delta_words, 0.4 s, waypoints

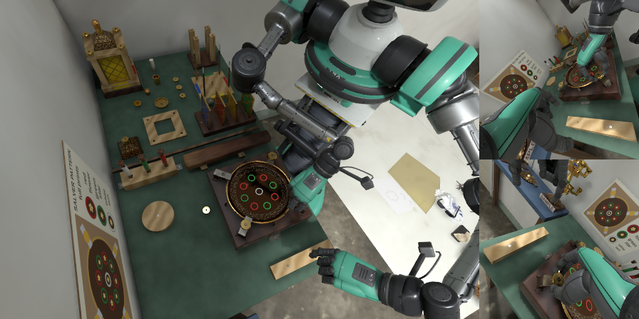R 239 702 260, 0 100 1, -74 1 -67, 21, tips 14 27 124, 24 61 125, 6 64 125, -10 43 56, -22 42 51. L 263 627 74, -16 98 9, 84 18 -51, 48, tips 15 -4 125, 15 -89 125, 6 -44 74, -9 -40 66, -21 -39 59. Base. Camera 805, 7 86 50, 100 -8 0

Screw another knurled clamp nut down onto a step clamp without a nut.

R left 14 down 1 near 5 close 7t500502500i500500500m500499499r500500500l500500500 L right 0 close 1t500500500i500500500m500500500r500500500l500500501 B500500500
